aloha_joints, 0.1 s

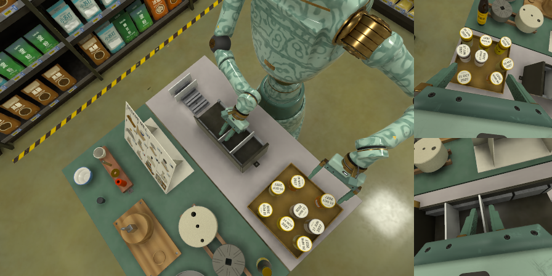R joints 40 -1 -76 83 24 -99 -73, 466 67 106, 68 0 -73, 0 -100 0, 27. L joints -35 52 39 126 76 -78 -143, 359 489 236, 60 4 -80, 8 -100 1, 110. Torso joints 430. Base. Camera 656 395 1173, -11 -33 -94, -76 64 -13
[-0.612, 0.912, 0.674, 2.202, 1.328, -1.361, -2.490, 1.00, 0.706, -0.016, -1.331, 1.446, 0.423, -1.728, -1.269, 0.24, 0.430, 0.000, 0.000, 0.000]

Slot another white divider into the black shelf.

[-0.611, 0.912, 0.673, 2.202, 1.328, -1.361, -2.490, 1.00, 0.706, -0.017, -1.331, 1.445, 0.424, -1.726, -1.270, 0.35, 0.430, 0.000, 0.000, 0.000]
